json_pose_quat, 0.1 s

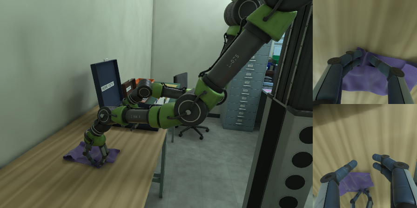R 576 -142 916, 8 -1 -100, -99 14 -8, 35, tips 0 -27 145, 12 26 147, -12 26 147. L 647 83 838, -2 0 -100, 100 3 -2, 16, tips 0 18 145, 12 -15 147, -12 -17 147. Base. Camera 291 768 1356, 14 -94 -31, -99 -16 5
{"right": {"position": [0.576, -0.142, 0.916], "rotation": [0.027, -0.656, 0.754, -0.032], "gripper": 0.035, "thumb": [0.000, -0.027, 0.145], "index": [0.012, 0.026, 0.147], "middle": [-0.012, 0.026, 0.147]}, "left": {"position": [0.647, 0.083, 0.838], "rotation": [0.006, -0.695, -0.719, 0.006], "gripper": 0.016, "thumb": [0.000, 0.018, 0.145], "index": [0.012, -0.015, 0.147], "middle": [-0.012, -0.017, 0.147]}, "base": [0.000, 0.000, 0.000]}

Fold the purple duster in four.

{"right": {"thumb": [0.000, -0.028, 0.145]}, "left": {"position": [0.646, 0.083, 0.834], "rotation": [0.009, -0.695, -0.719, 0.009], "gripper": 0.008, "thumb": [0.000, 0.014, 0.145], "index": [0.012, -0.009, 0.147], "middle": [-0.012, -0.012, 0.147]}}
